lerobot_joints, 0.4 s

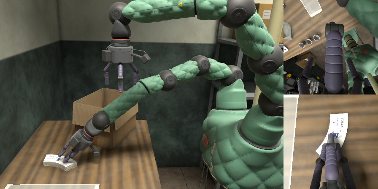R joints -12 75 27 24 -65 25 27, 844 24 45, 69 1 -72, 38 -86 34, 25. L joints -15 32 0 73 -20 81 19, 592 129 402, 0 0 -100, 0 -100 0, 102. Torso joints 259. Camera 581 887 633, -8 -94 -32, -100 7 3
{"right_j1.pos": -12.3, "right_j2.pos": 75.5, "right_j3.pos": 26.7, "right_j4.pos": 24.3, "right_j5.pos": -65.0, "right_j6.pos": 24.6, "right_j7.pos": 27.4, "right_grip.pos": 25, "left_j1.pos": -14.7, "left_j2.pos": 32.2, "left_j3.pos": 0.1, "left_j4.pos": 72.5, "left_j5.pos": -19.7, "left_j6.pos": 80.9, "left_j7.pos": 18.8, "left_grip.pos": 100, "t1.pos": 258.6}

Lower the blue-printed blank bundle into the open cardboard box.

{"right_j1.pos": -14.6, "right_j2.pos": 55.4, "right_j3.pos": 55.8, "right_j4.pos": 23.3, "right_j5.pos": -79.7, "right_j6.pos": 24.2, "right_j7.pos": 45.5, "right_grip.pos": 25, "left_j1.pos": -14.7, "left_j2.pos": 32.3, "left_j3.pos": 0.1, "left_j4.pos": 72.5, "left_j5.pos": -19.7, "left_j6.pos": 80.9, "left_j7.pos": 18.8, "left_grip.pos": 100, "t1.pos": 258.4}
